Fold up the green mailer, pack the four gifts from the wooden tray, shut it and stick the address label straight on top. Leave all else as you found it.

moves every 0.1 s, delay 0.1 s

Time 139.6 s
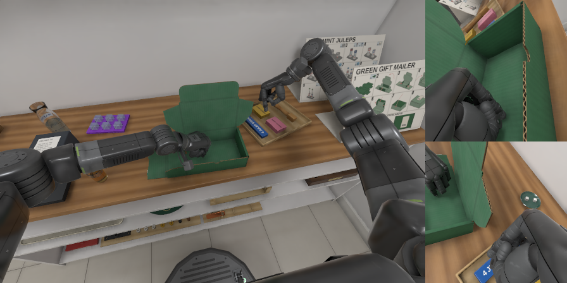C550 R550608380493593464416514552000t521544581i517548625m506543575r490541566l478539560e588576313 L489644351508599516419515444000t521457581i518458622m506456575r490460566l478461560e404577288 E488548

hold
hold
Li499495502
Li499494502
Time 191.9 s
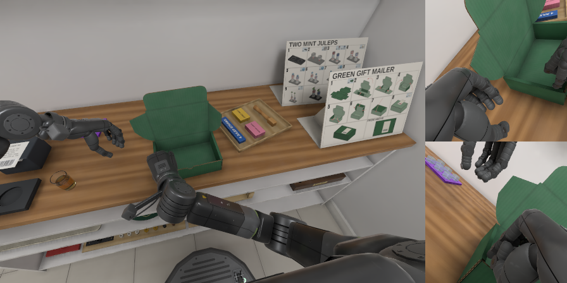C550 R454627325478588542460452578000t521544580i518547624m506543575r490541566l478539560e547628276 L423608331519598492456501410026t515474624i521433625m504433625r488432621l473430609e368576246 E488548

Ri500498499 Lt505498501i500495501m500499501
Lt528485497i501478501m500486504r499495501l499499500
Ri500499499 Lt547466485i503448490m500460503r498477503l496489499
Ri500499499 Lt544450468i504442480m500433488r496447494l491470494
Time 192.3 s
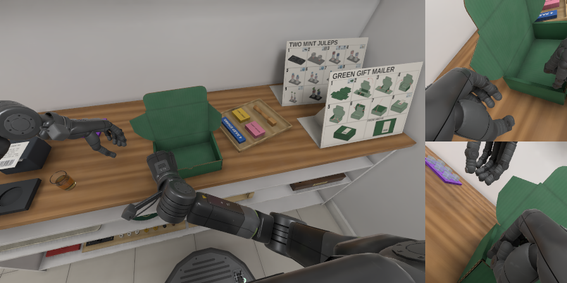C550 R454627325478588542460452578000t521544580i517547624m506543575r490541566l478539560e547628276 L423608331519598492456501410031t534465624i522417627m503423628r487428622l472429609e368576246 E488548

Ri499500500 Lt518444458i504452473m501439480r496436478l490458484
Ri499501500 Lt494455464i502476482m501459476r497453475l493466482
Li501490490l497479483
Ri499501500 Lt493492494i499501501m500494494
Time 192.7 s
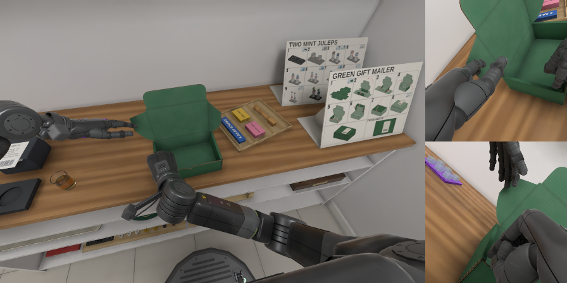C550 R454627325478588542460452578000t521544580i517548624m506543575r490541566l478539560e547628276 L423608331519598492456501410031t563402578i526359600m505353609r482360602l461385593e368576246 E488548

Ri499502500 Lt498506505i494522518m499515509r500506506l499497498
Ri499503500 Lt495521512i490555529m499569517r502545521l501517512
Ri499503501 Lt484535512i493579521m500598485r506589503l510561513
Ri499504501 Lt472543502i498569505m502578458r507587463l516578483
